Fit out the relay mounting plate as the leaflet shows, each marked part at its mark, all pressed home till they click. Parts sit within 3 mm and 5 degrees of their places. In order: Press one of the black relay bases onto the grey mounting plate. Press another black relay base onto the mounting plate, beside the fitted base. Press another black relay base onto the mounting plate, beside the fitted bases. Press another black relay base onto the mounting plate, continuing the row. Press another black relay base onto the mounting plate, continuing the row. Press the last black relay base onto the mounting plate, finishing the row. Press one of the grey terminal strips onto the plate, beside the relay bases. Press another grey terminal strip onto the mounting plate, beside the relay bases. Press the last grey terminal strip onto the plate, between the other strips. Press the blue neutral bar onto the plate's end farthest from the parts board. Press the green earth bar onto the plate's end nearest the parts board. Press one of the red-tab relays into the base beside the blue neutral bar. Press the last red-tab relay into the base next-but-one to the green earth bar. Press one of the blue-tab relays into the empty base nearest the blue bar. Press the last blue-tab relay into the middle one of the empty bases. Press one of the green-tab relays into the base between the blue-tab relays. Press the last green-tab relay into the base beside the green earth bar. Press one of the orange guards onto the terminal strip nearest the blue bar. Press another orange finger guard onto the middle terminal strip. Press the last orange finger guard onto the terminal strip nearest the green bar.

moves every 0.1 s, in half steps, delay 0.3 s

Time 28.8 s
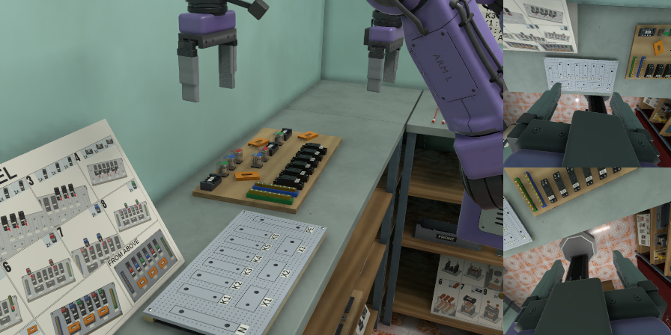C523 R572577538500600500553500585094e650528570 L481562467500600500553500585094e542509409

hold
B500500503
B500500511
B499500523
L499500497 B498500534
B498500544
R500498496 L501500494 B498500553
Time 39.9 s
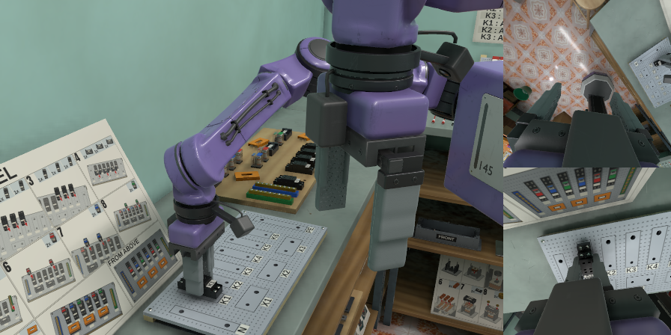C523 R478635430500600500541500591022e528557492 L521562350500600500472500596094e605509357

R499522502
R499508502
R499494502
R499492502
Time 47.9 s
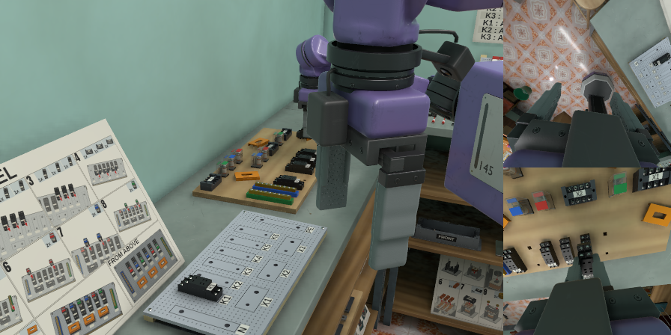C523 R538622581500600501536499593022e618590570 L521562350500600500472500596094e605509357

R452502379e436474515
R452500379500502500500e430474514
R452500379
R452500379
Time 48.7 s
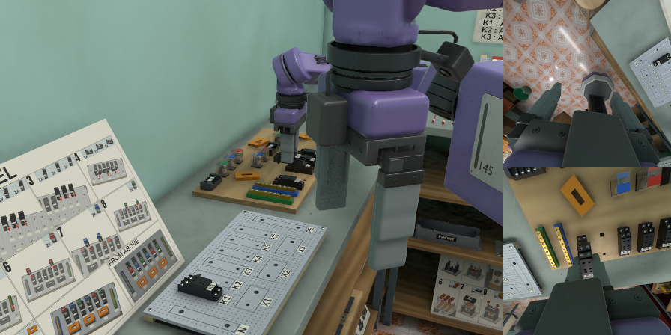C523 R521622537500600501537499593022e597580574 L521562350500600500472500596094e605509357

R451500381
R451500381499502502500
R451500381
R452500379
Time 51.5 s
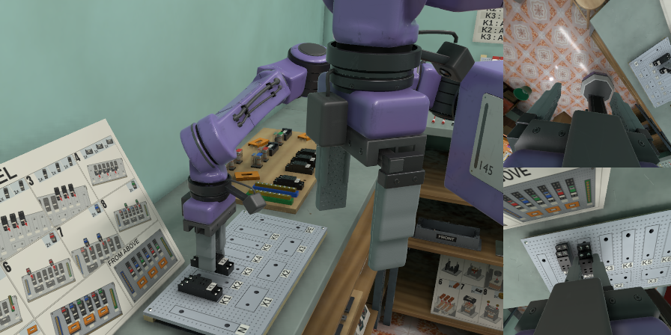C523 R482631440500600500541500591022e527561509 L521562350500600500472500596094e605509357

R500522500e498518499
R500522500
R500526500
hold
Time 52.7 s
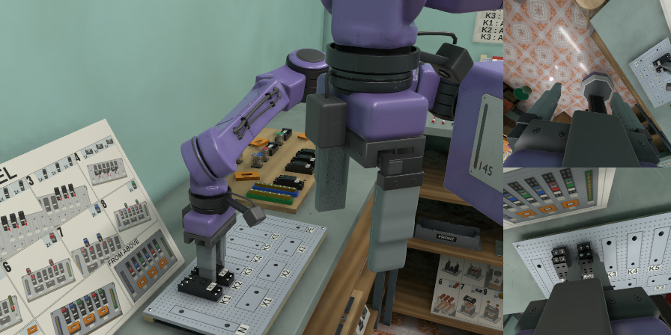C523 R482635440500600500541500591022e527564509 L521563350500600500472500596094e605509357

R500494500500500500511
hold
hold
hold
R500498500
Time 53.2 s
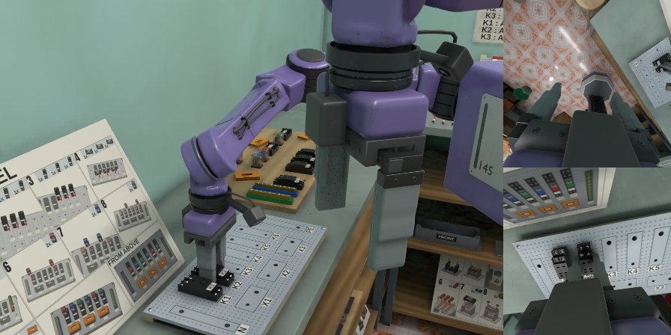C523 R482635440500600500541500591022e527564509 L521562350500600500472500596094e605509357

R500478500
R502454505
R513438530e507472536
R525438560e515472568
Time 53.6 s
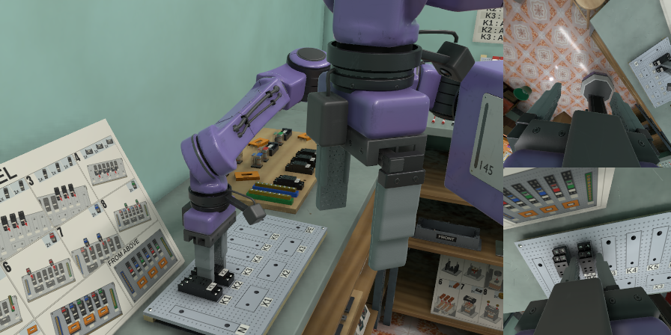C523 R482634440500600500541500591033e527563509 L521562350500600500472500596094e605509357

R535458591e525480599
R544480610501498498500e534490612
R548498621
R550504622501498498500
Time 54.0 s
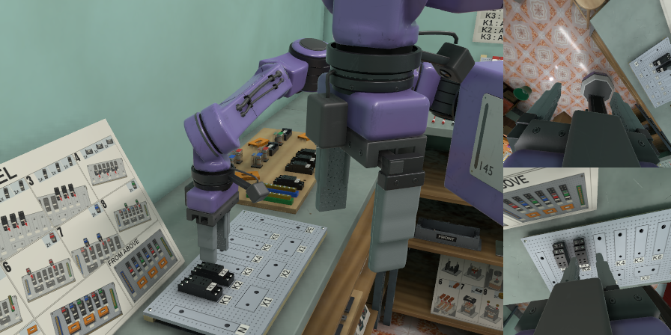C523 R484625444499600500541500591033e529559515 L521563350500600500472500596094e605509357

R550506622501498498500
R552506623e570520607
R552504623501498498500e579528602
R552506623501498498500
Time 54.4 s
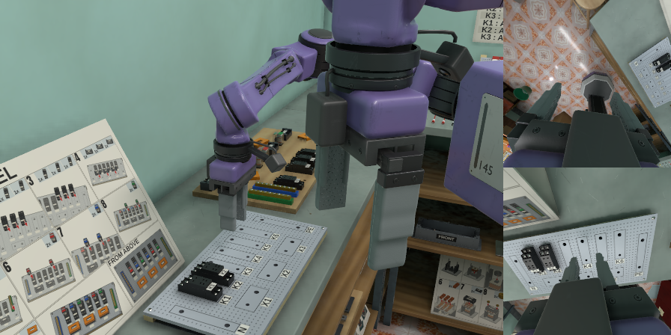C523 R492623465499600500540501592033e536557536 L521562350500600500472500596094e605509357

R550506622
R550506622
R550504622501498498500
R552506623
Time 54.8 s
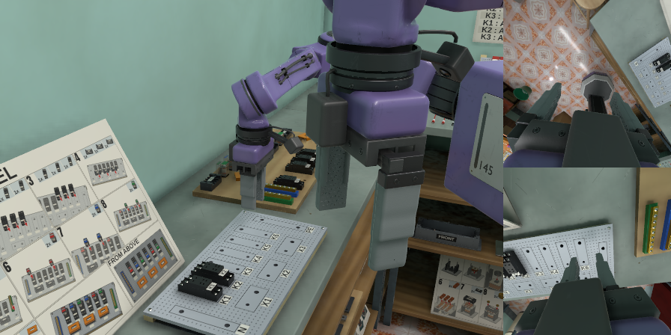C523 R501623487499600499539501592033e550562555 L521562350500600500472500596094e605509357

R552506623
R552506623503498497500
R550504622
R549506624503498499500
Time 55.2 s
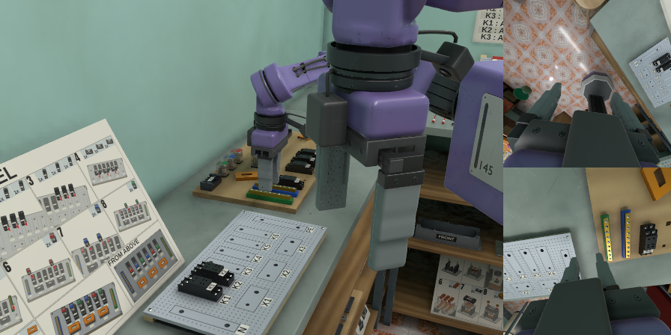C523 R510624509499600499538501593033e570569569 L521562350500600500472500596094e605509357

R549506624501498498500
R550506622
R549508619501498498500
R546514611503498499500
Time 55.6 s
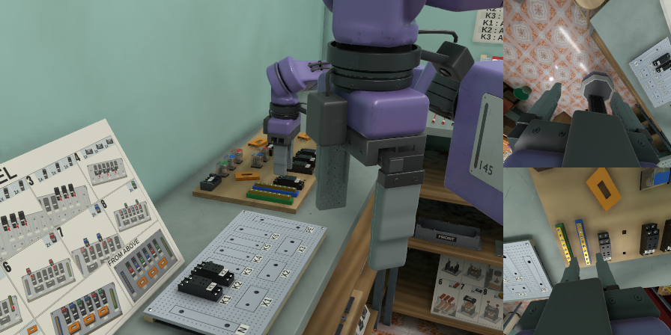C523 R519625531499600500537501593033e591578574 L521562350500600500472500596094e605509357

R537522587
R525526560
R514520533
hold
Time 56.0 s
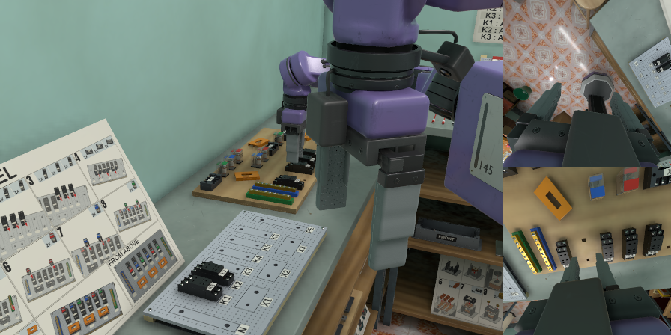C523 R527626553499600499535501593033e608585573 L521562350500600500472500596094e605509357

hold
hold
R500516500
R500534500
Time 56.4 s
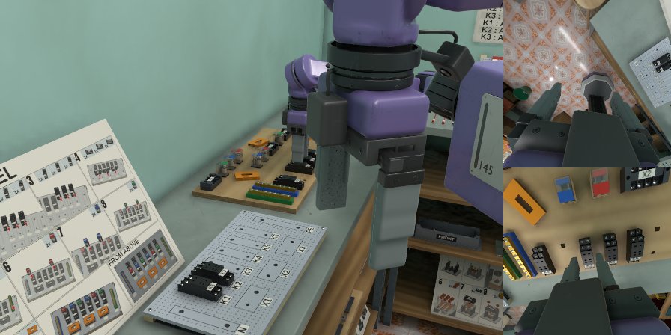C523 R530630561500600500535500594033e613587572 L521562350500600500472500596094e605509357

R500542500
R500536500
R501522498
hold
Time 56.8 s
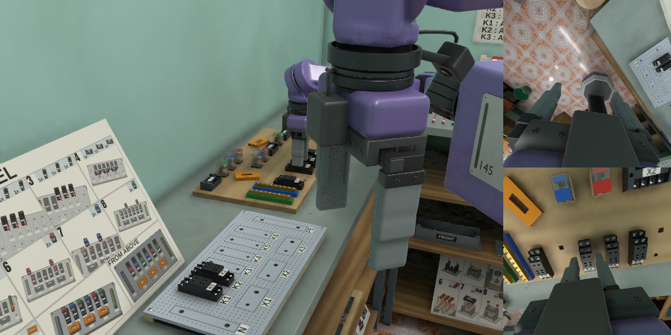C523 R530633561500600500535500594033e613588571 L521562350500600500472500596094e605509357

hold
hold
R500498500500500500467
hold
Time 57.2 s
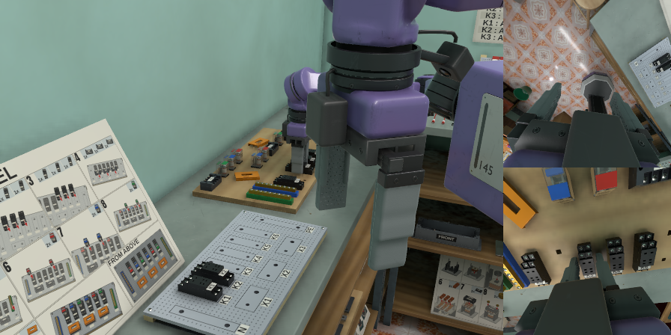C523 R530637561500600500535500594033e613589571 L521562350500600500472500596094e605509357

R500500500
hold
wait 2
R500486500
R500468500
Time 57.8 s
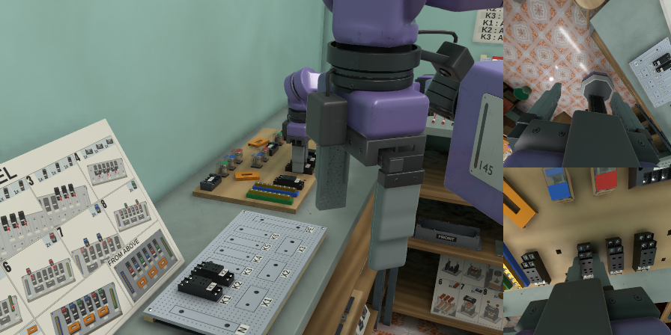C523 R530637561500600500535500594022e613589571 L521562350500600500472500596094e605509357

R501442498
R498426490e485476509
R482432457
R468450421
R456474394
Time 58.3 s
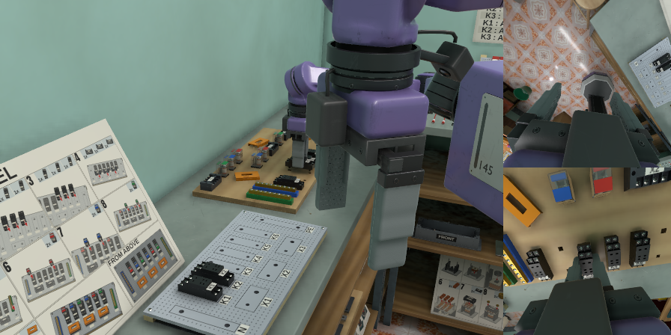C523 R530632561500600500535500594022e613587571 L521562350500600500472500596094e605509357

R452490383498502499500
R453498382
R454500380
R454500380499502502500
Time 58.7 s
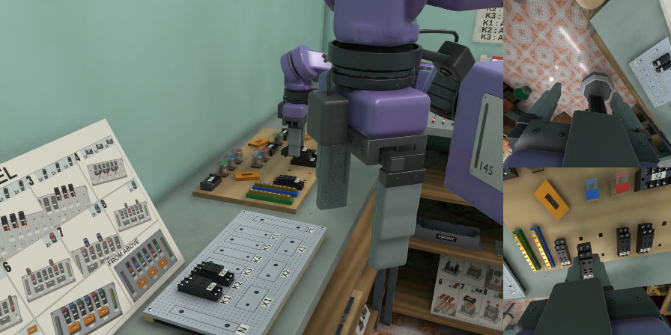C523 R526622549500600501535499594022e604581574 L521562350500600500472500596094e605509357

R453500382
R453502382499502502500
R453502382
R453500382499502502500
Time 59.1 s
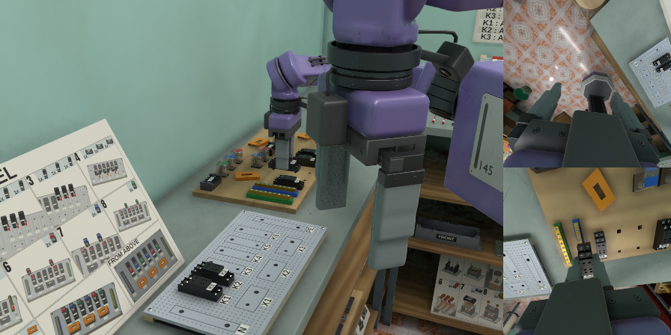C523 R517622527501600501537499593022e586575574 L521562350500600500472500596094e605509357

R453500382
R451500381497502501500
R451500381497502501500
R451500381
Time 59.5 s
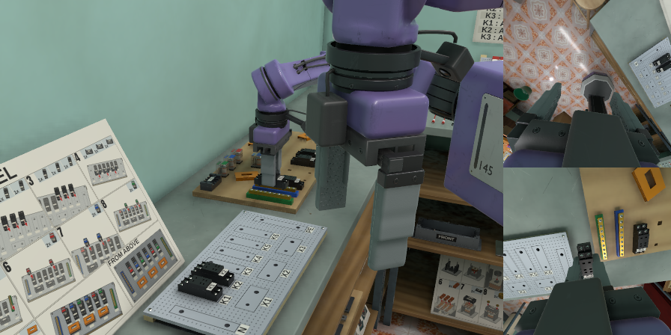C523 R509622506501600501538499593022e566568567 L521562350500600500472500596094e605509357

R450500383499502502500
R450500383e426486402
R452500383498502504500e436490400
R453502386498502504500e444498397
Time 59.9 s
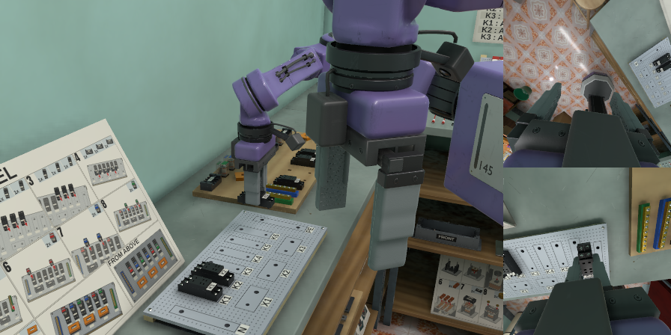C523 R500622484501600501539499592022e547561552 L521562350500600500472500596094e605509357

R454506393e454500400
R464514415499502502500e466506416
R474518442
R485514471
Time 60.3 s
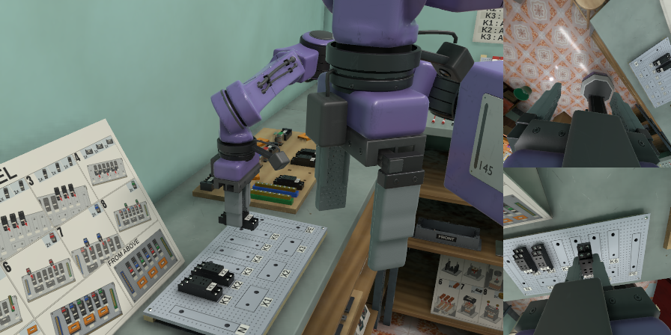C523 R492623462501600501540499592022e535559533 L521562350500600500472500596094e605509357

hold
hold
hold
hold
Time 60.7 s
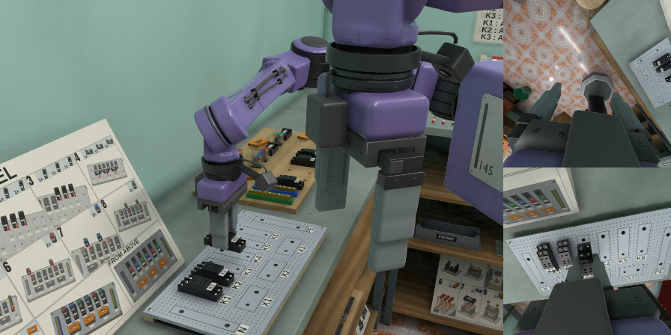C523 R487626450501600501541499591022e530560521 L521562350500600500472500596094e605509357

R500514500
R500530500
R500538500
R500534500
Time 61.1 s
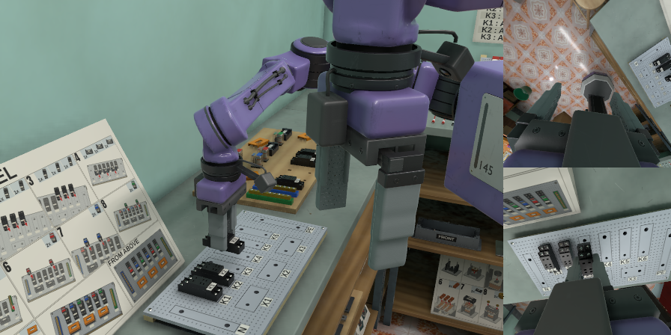C523 R486626450500600500541500591022e530560521 L521562350500600500472500596094e605509357

R500528500
R502524501e499516502
R500522500
R500520500
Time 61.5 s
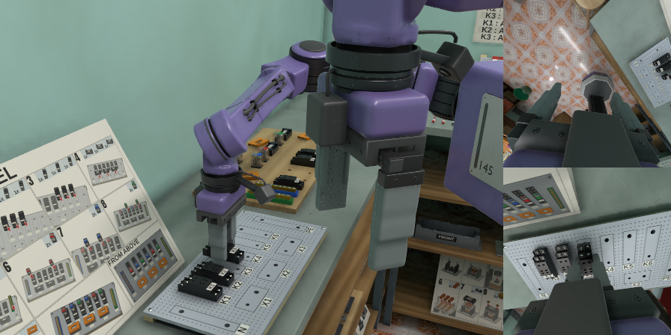C523 R486631450500600501541499591022e529562520 L521562350500600500472500596094e605509357

R500522500
R500526500
hold
R500522500
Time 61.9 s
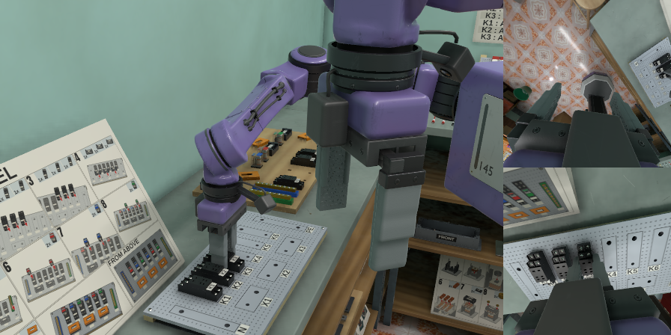C523 R487635450500600500541500591022e529564520 L521562350500600500472500596094e605509357

R499510502
R500496500 L495502497
R500494500
hold
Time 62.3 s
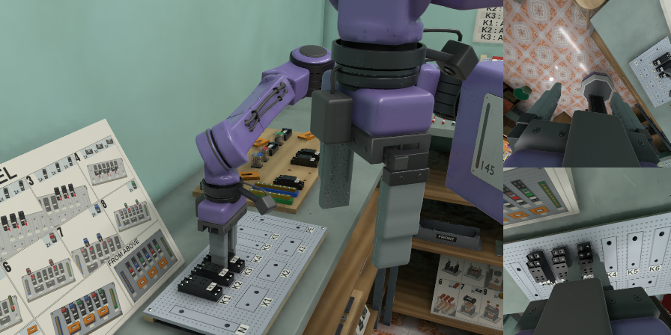C523 R487635450499600500541500591022e529564520 L522562350500600500472500596094e605509357

R500492500500500500500 L502498501
hold
hold
R500494500500500500511
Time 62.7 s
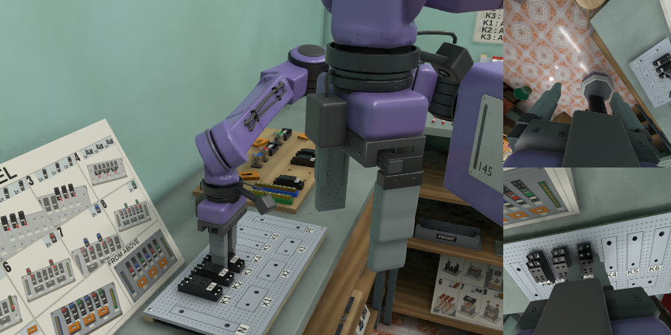C523 R487635450500600500541500591022e529564520 L521562350500600500472500596094e605509357

L502500501
hold
hold
R500496500
R500476500e501496503
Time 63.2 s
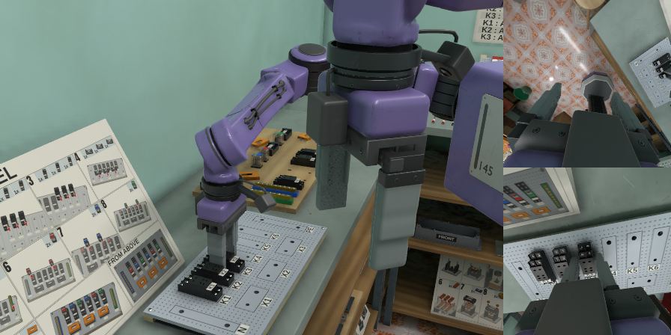C523 R487635450500600500541500591033e529563520 L521562350500600500472500596094e605509357

R502452505e504488511
R513438530
R525438560
R537458592
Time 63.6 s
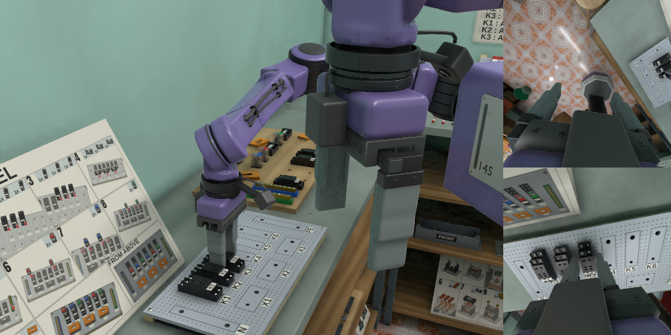C523 R486632450500600500541500591033e529563520 L521562350500600500472500596094e605509357

R544482610501498498500
R548498621e560512609
R550504622501498498500
R551504624501498498500
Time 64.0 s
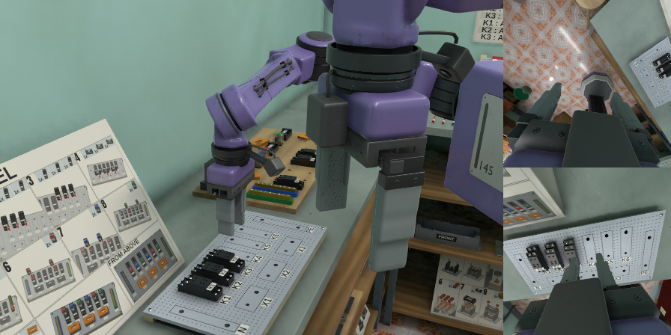C523 R491622461499600500541501591033e533558530 L521562350500600500472500596094e605509357

R551506624
R551506624501498498500
R552506623
R552506623
